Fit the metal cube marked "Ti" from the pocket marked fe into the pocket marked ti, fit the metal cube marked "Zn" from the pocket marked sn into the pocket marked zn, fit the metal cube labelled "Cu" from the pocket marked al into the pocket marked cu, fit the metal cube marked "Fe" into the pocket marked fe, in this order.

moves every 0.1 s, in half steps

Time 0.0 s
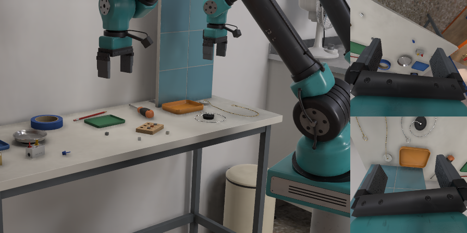C516 R543603804500600500446500416094 L461593666499600500447500415094

L500500500500500500460
L502504507500500500460
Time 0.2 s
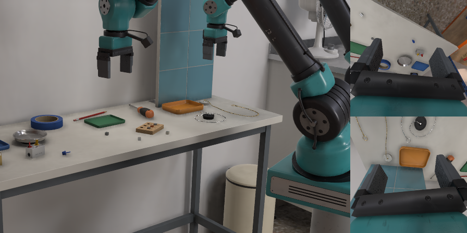C516 R543603803500600500446500416094 L461593666499600500447500415087

L505510516500498500460
L512520533500498500460
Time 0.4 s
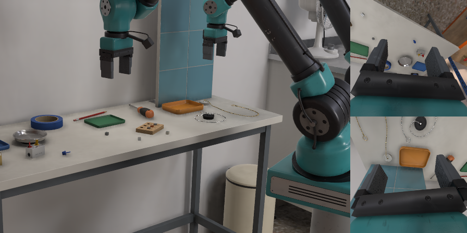C516 R543603804500600500446500416094 L461595668499600500448500414069

L519530552500496500460
L524540569500496500460
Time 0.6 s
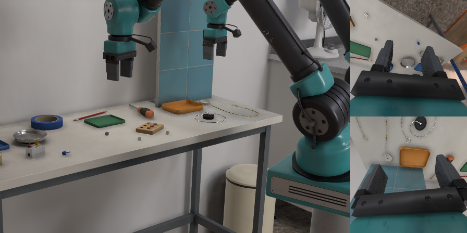C516 R543603803500600500446500416094 L464599675499600500449500414051

L528546582500496500460
L531548588
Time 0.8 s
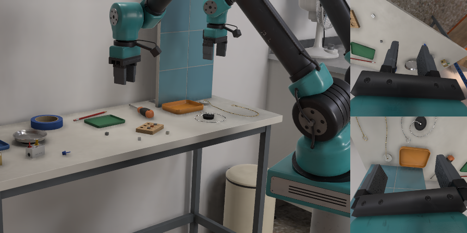C516 R543603804500600500446500416094 L467604684499600500451500413033

L531550588500498500500
L531550588500496500500
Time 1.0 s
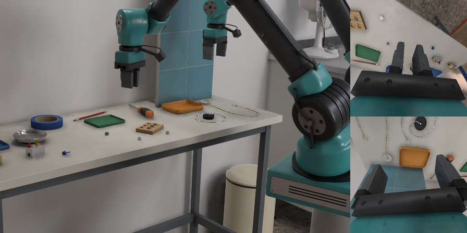C516 R543603804500600500446500416094 L470609694499600500451500413016

L531550588500496500500
L531550588500496500500
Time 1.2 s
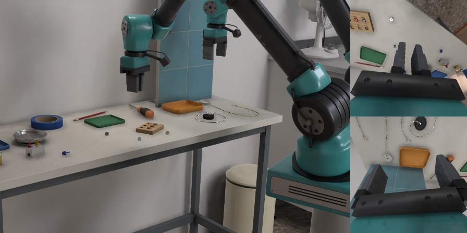C516 R543603804500600500446500416094 L473615704499600500453499412016

L531550588502496501500
L531550588502496501500
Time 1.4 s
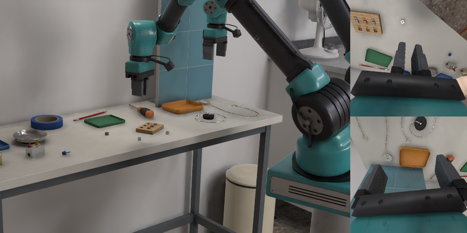C516 R543603803500600500446500416094 L477620713499600500454500411016

L531552588500496500500
L529558587501496498500
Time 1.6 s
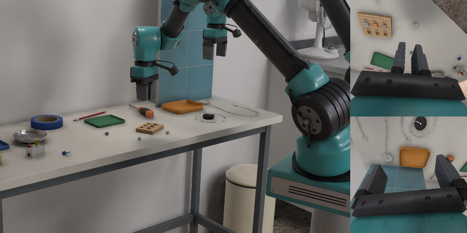C516 R543603804500600500446500416094 L480626723500600500456500410016

L527562580
L524568569500496500500
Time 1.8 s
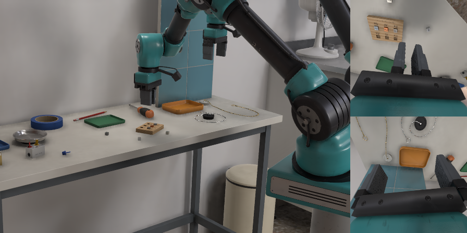C516 R543603803500600500446500416094 L483633732500600500457500410016

L521572559
L516568541502496501500
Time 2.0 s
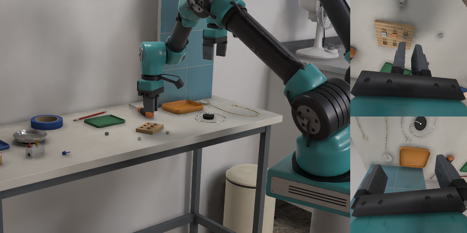C516 R543603804500600500446500416094 L485641738500600500458500409016

L509560524
L503546511500498500500
